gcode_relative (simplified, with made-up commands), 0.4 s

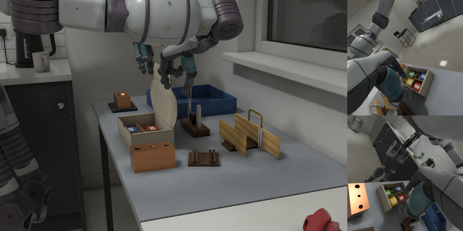R 678 -267 212, -9 28 -96, -86 46 22, 22, tips 21 28 153, 22 87 155, 8 54 93. L 556 30 217, 12 -25 -96, 28 94 -21, 22, tips 22 -29 153, 23 -88 154, 8 -54 93. Base. Camera 747 -1377 440, -7 96 -27, 100 6 -3

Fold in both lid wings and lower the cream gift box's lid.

T1 G91 G1 X-2.9 Y11.6 Z-8.1 A0.5 B-0.2 C0.0 S21.8
T2 G91 G1 X8.7 Y-8.5 Z-15.0 A-0.6 B-0.4 C-0.5 S22.2
